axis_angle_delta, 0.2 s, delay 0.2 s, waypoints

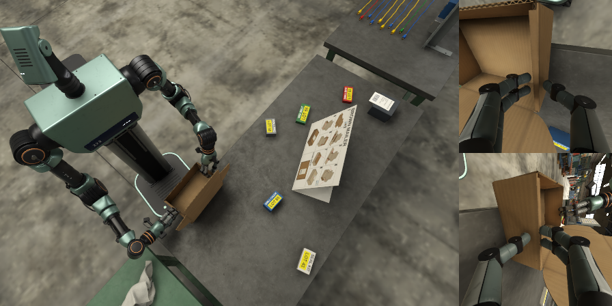R 435 -33 877, -18 89 -42, -8 41 91, 15, tips 0 -17 145, 12 14 146, -12 15 146. L 389 226 881, 28 -29 -92, -12 94 -33, 18, tips 0 21 144, 12 -15 145, -12 -15 145. Base. Camera 824 71 2093, -34 23 -91, 65 75 -6

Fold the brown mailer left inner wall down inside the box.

right position: 0.1 -0.3 1.3; rotation: -0.98 0.06 -0.18 0.8; gripper: 0.9; thumb: 0.0 0.0 0.0; index: 0.0 -0.9 -0.3; middle: 0.0 -0.3 -0.2
left position: -0.9 -0.1 2.7; rotation: -0.96 0.03 0.28 15.0; gripper: 3.9; thumb: 0.0 0.8 0.1; index: 0.0 -1.1 0.2; middle: 0.0 -1.1 0.1
base: 0.0 0.0 0.0
